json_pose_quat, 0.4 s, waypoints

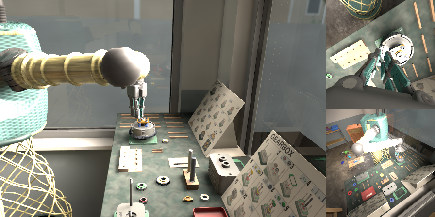R 536 -301 159, -1 -1 -100, 95 30 -1, 12. Base. Camera -70 -1436 640, 52 79 -33, 84 -54 3
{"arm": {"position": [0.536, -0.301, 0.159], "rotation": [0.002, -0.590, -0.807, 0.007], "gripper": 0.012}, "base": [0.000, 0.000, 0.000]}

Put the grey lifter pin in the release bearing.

{"arm": {"position": [0.579, -0.256, 0.156], "rotation": [0.004, -0.590, -0.807, 0.001], "gripper": 0.008}}
